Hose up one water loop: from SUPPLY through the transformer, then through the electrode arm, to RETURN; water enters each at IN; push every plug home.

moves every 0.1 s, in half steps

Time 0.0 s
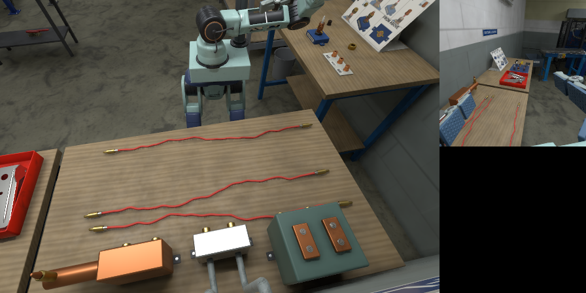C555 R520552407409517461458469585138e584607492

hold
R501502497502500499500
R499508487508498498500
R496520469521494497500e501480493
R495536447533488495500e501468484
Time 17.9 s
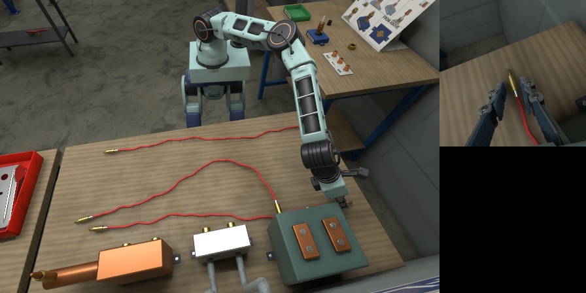C555 R603673319554583490500488401028e553589409

R508510498
R504508498
hold
hold
R500500500499500498471
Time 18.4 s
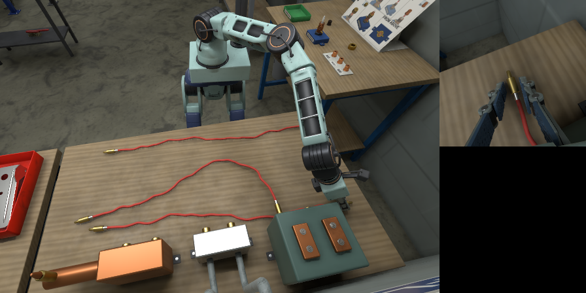C555 R604675318555583490500488401028e553590408

hold
hold
hold
hold
hold
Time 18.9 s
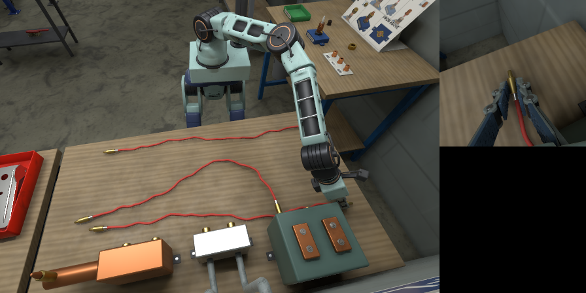C555 R604675318555583490500488401016e553590408

R496494502
R486478504500502500500
R477464508500506500500
R475458512501518502500
R477462517503528501500
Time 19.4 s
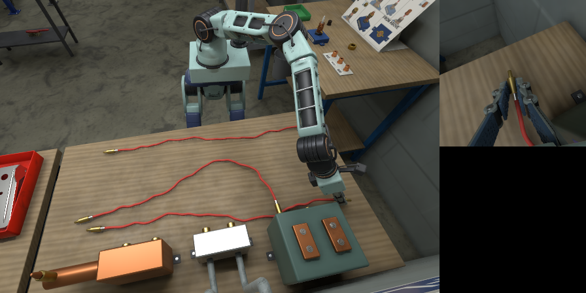C555 R600668320555582486493488401015e555582413

R482466522504532498500
R481468525504536498500
R481468526504538498500e528454560
R481470526504538498500
R478474524504536498500
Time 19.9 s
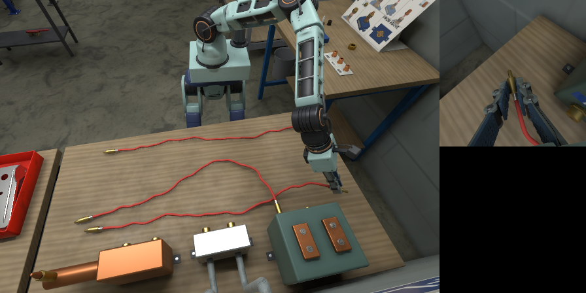C555 R595660326551582472464491407015e561568428

R471478523504536498500
R468480522504536500500
R464484517504538500500
R459490512504538498500
R456494510504538498500
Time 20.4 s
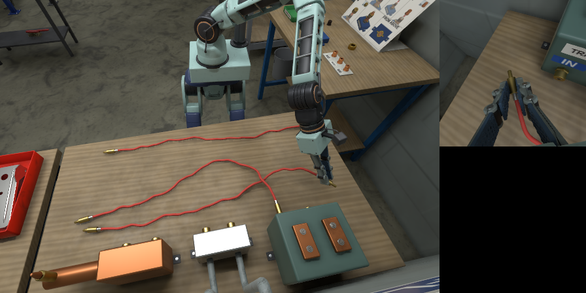C555 R585655332539582458431495428015e563560440

R456496505502536499500e512496530
R455500503502538499500e514502529
R455504503504538498500e513504523
R456506501504536498500e513508518
R457512498504536498500
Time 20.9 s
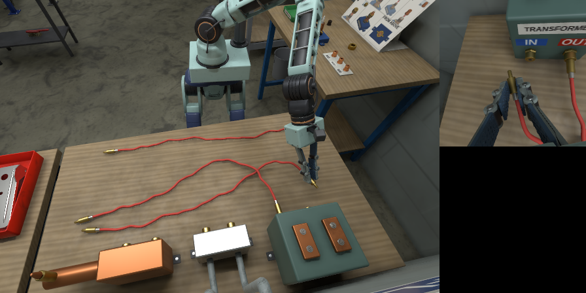C555 R573655332524582449411498455015e566560447

R465520496504536498500
R478526491502532499500
R490530483500526500500
R501532475500516500500
R506528471500508500500
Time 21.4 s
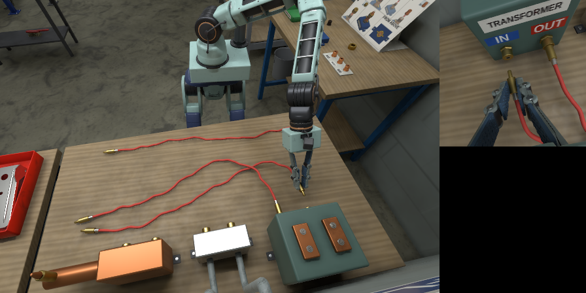C555 R568662329511583446402500480015e571568446

R502518472
R502508481
hold
R502500499
hold
hold
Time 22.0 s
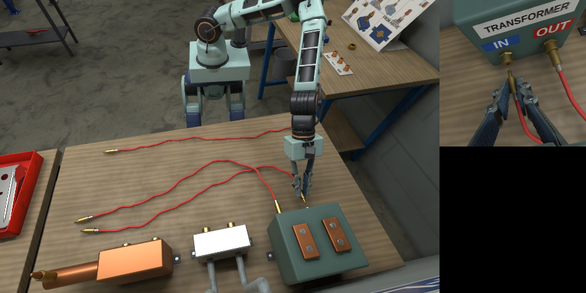C555 R569664325510583445402500481015e571571443

R501498497
R501498493
R500498491502502499500
R499498489
R501498488500502500500
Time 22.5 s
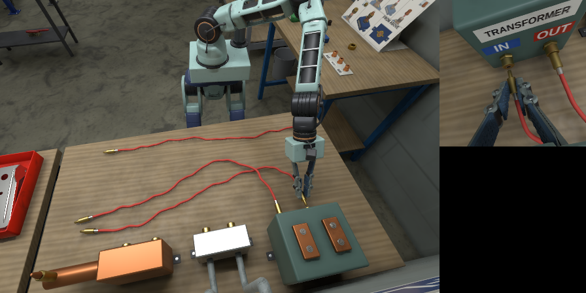C555 R569664323510584446402500482015e571572441

R501498488
R501498488
R501498488
R502500490
R503498488
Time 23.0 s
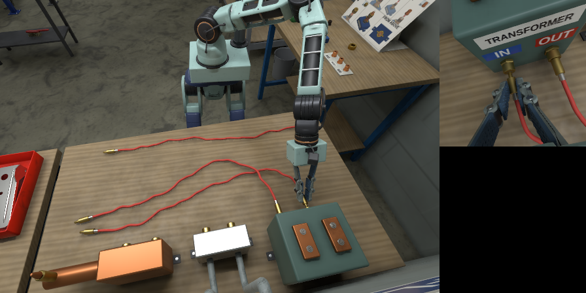C555 R570664320510584446402500483015e571574439

R503498488
R504498485
R504498485
R504498485
R504498480
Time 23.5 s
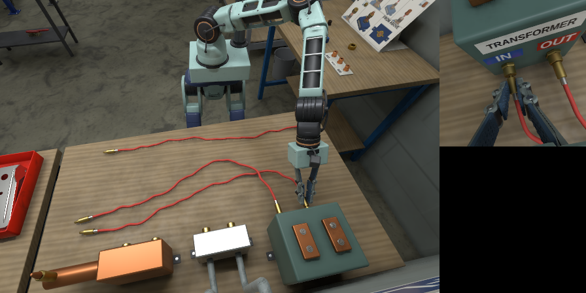C555 R570664318509584447402500483015e570576437

R503498479
R504498476
R504498476
R505498473
R506498471
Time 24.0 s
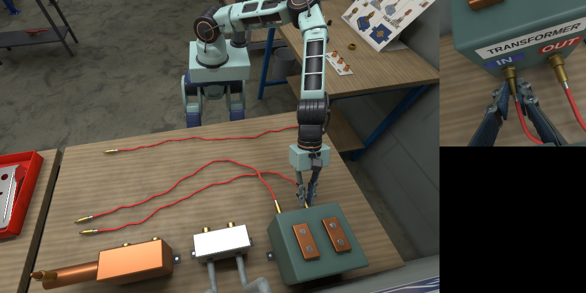C555 R570664316509585448402500483016e570577435

R506498471
R501502497497500499500
R501500497
hold
hold
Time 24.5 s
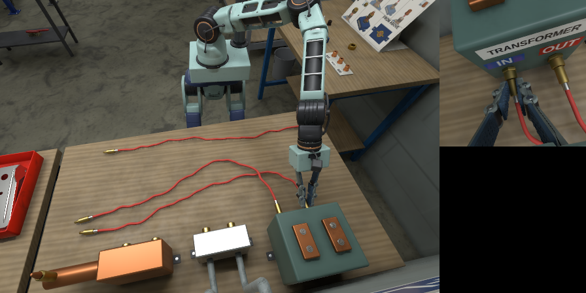C555 R570664316510585448402500482015e570576435

hold
hold
R501498502495502498500
R498498505
hold
hold
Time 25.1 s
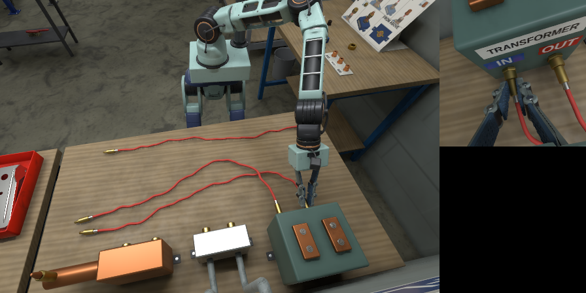C555 R570664316510583445402500483015e570575436

R500498500500500500500
hold
hold
hold
R499498503500500500514
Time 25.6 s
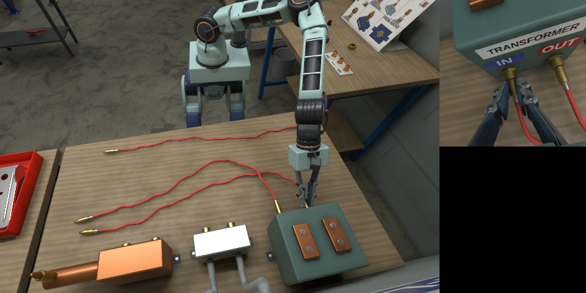C555 R570664316510583446402500483015e570576436

R499498503500500500513
R500500500
hold
R501502502
R497486512
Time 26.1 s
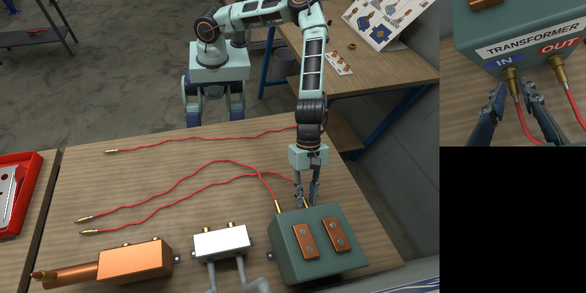C555 R570664316510583446402500483028e570575436

R494468525500502500500
R481454531501508502500
R462448531501518502500
R439456520500526500500
R418468508500532500500
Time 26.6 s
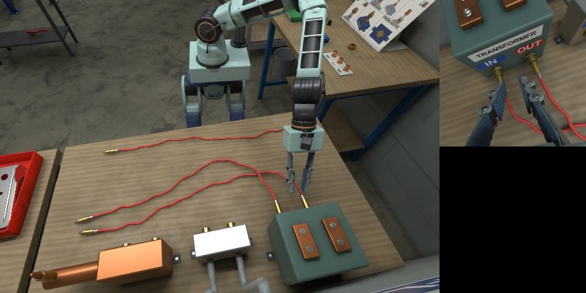C555 R562653323504583444400500494028e570568445

R405484496501536502500
R404496488501536502500
R402502484501538502500e505536473
R404502483501536502500e503538470
R405504485501536502500
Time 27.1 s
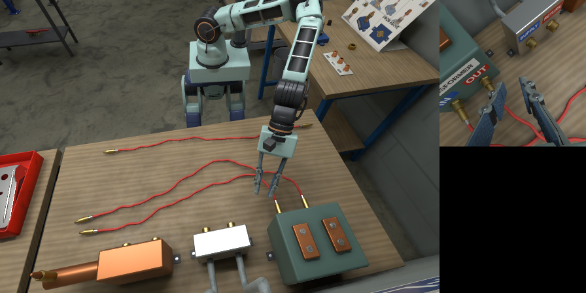C555 R534651319482583448405500531028e571574439

R405502485498536501500
R405502485498536501500
R405502485498536501500
R405504485501536502500
R406504484501536502500
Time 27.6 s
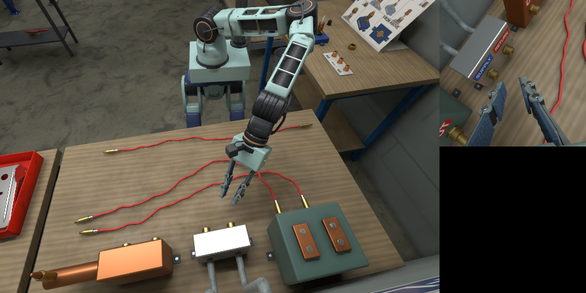C555 R511652316467583455419499558028e567583427

R404502483499536503500
R405502485498536501500
R403502486498536501500
R403502486498536501500
R407504486500536500500
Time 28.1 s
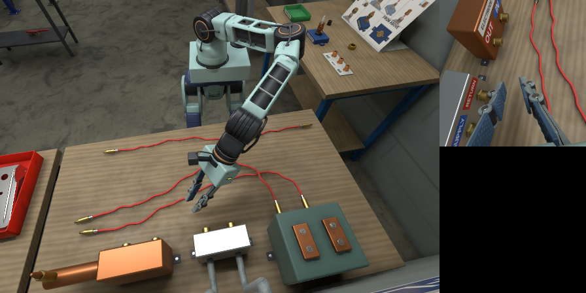C555 R482652311452583470446499584028e557591411

R405502487500536500500
R403502486498536501500
R407504486498534501500
R412502486498532501500
R422502488498528501500
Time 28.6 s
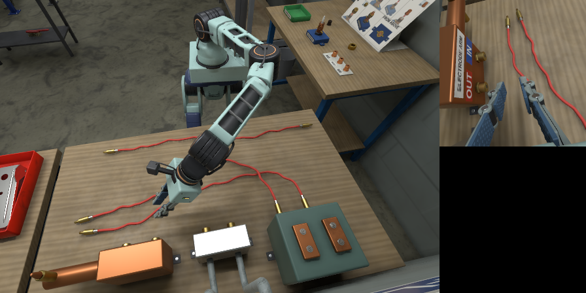C555 R457653307444582487476499597028e537598396

R438502491500522500500
R450502493500518500500
R462500494498512501500
R474500497498506501500
R488500497
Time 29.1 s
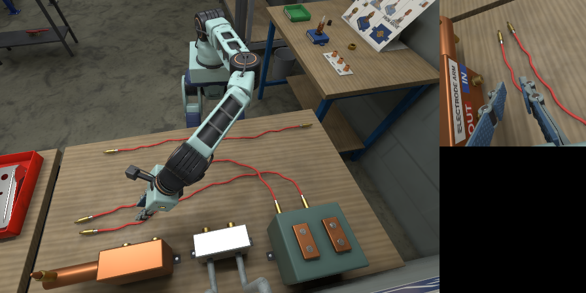C555 R446653305443582494489499599028e523600389

R496500497500500500500
hold
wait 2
B501497500
B501491500
B502484500
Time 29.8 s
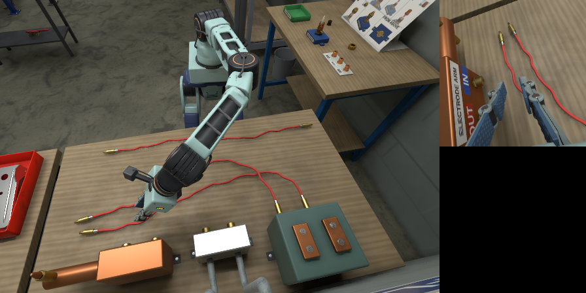C555 R446653304443582494489499599028e520600389

B503477500
B505472500
B505469500
B505467500
B505468500
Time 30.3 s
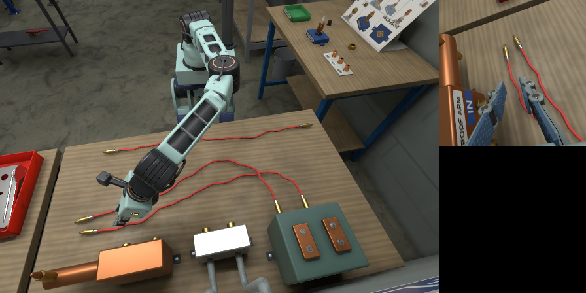C555 R430653301443582494489499599028e505600385

B505469500
R500500500 B504473500
B503479500
B502485500
B501492500
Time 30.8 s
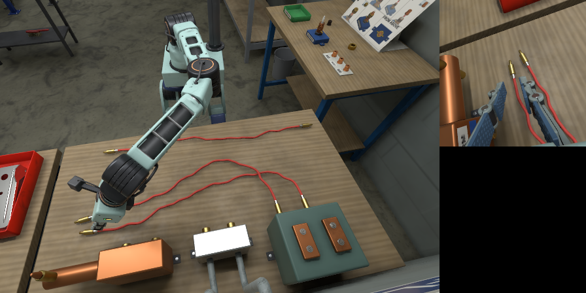C555 R416653298443582494489499599028e492600382

hold
hold
hold
hold
R497502499
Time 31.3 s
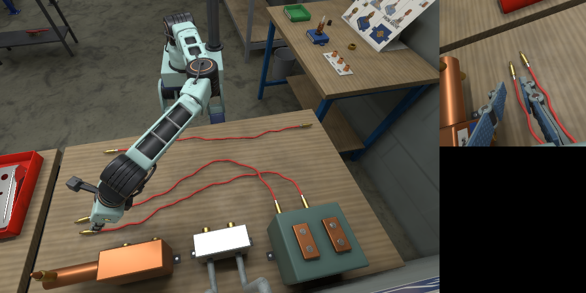C555 R416653298443582494489499599028e492600382

R490516498
R479532499
R466548498
R461556496
R457560494
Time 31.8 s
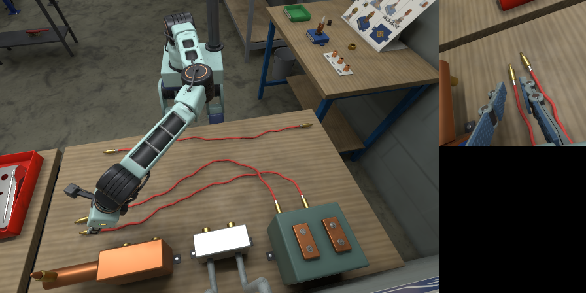C555 R409662297443582494489499599028e487605381

R460560495497500499500
R467548496
R477532498
R484522499500500500500
R490516498
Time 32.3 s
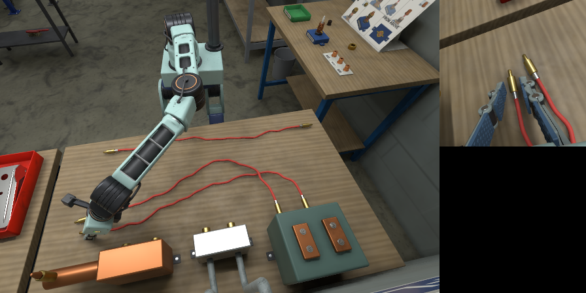C555 R401674296443582494489500599028e480611379

hold
R500502500
R500502500
hold
R500502500500500500471
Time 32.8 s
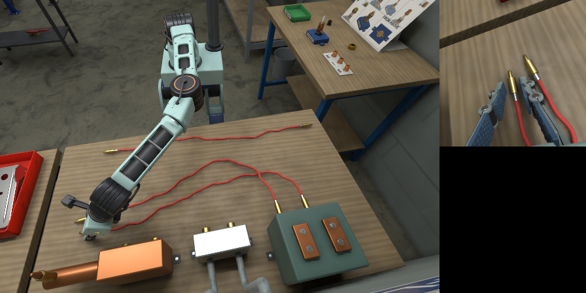C555 R401675296443582494489500599028e479612379

hold
hold
hold
hold
hold
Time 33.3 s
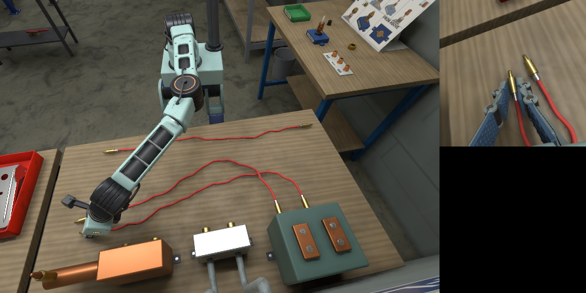C555 R401675296443582494489500599015e479612379

R502498499
R511482499
R521462501500496500500
R523440502500486500500
R523428502500478500500
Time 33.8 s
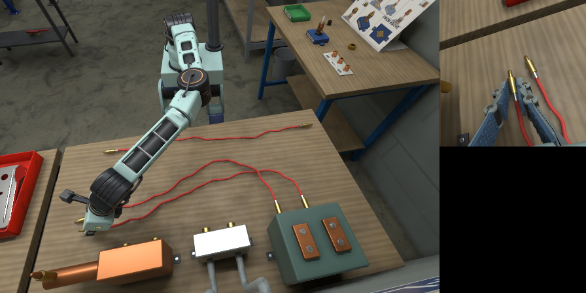C555 R405666296444582489482500598015e485607380

R536428505500470500500
R554442512501466502500
R575464518501464502500
R586484519503464501500
R589494520503464501500
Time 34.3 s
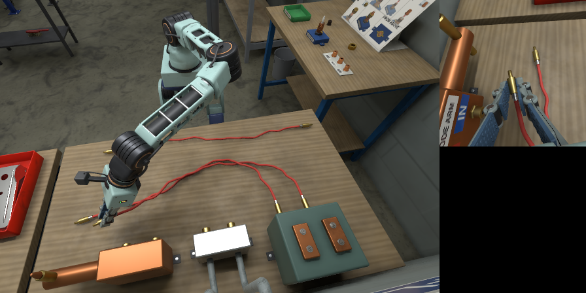C555 R423655301450582471450500587015e507593390

R591498519502464499500
R592498521502464499500
R592500521502464499500
R592500521502464499500
R592500521502464499500
